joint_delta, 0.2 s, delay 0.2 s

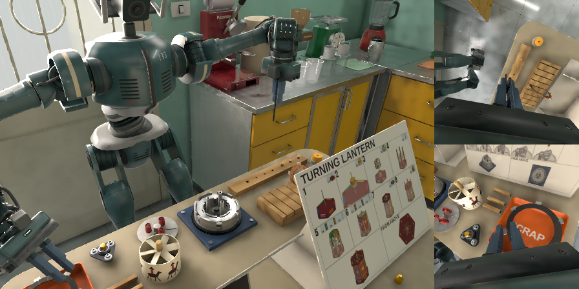R joints 41 81 -50 95 -72 44 -38, 510 -401 890, 55 42 -72, 61 -79 0, 17. L joints 126 65 -106 110 -70 101 141, 394 313 1061, 0 0 -100, 99 13 0, 5. Torso joints 350. Base. Camera 1049 -415 1456, -69 52 -51, 60 80 1

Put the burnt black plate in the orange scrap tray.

R471486485494492457483483 L500500500500500500500495 B500500500
